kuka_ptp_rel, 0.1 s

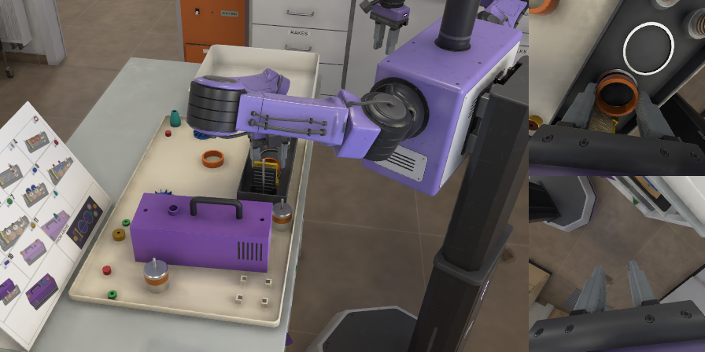R joints 131 92 66 137 55 128 -78, 336 -322 1072, 0 0 -100, 98 -21 0, 33. L joints 109 47 57 127 66 79 18, 379 150 916, 0 0 -100, -59 -81 0, 57. Torso joints 786. Base. Camera -274 1042 1742, 47 -63 -62, -79 -61 2

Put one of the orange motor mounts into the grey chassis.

L: PTP_REL {A1 -0.59, A2 -0.29, A3 -0.18, A4 -0.29, A5 -0.42, A6 -0.48, A7 0.39}
L: GRIP(51.5)
